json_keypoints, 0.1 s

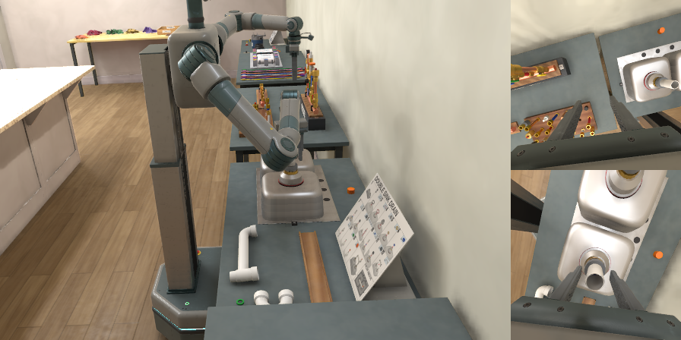R 414 -100 228, 0 0 -100, 99 17 0, 67. L 483 500 437, 0 0 -100, -11 -99 0, 67. Base. Camera 277 -1848 984, -1 91 -42, 100 -1 -4
{"right": {"points": [413.1, -99.9, 348.3, 370.6, -106.9, 228.1, 456.5, -92.1, 228.5]}, "left": {"points": [482.7, 500.1, 556.7, 477.9, 456.9, 436.7, 487.5, 542.9, 436.6]}, "base": [0.0, 0.0, 0.000]}

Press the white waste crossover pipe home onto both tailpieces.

{"right": {"points": [412.0, -109.0, 406.8, 369.2, -116.2, 286.7, 455.1, -101.4, 286.9]}, "left": {"points": [444.9, 501.0, 550.2, 439.9, 457.7, 430.3, 449.4, 543.7, 430.0]}, "base": [0.1, 0.0, 0.000]}
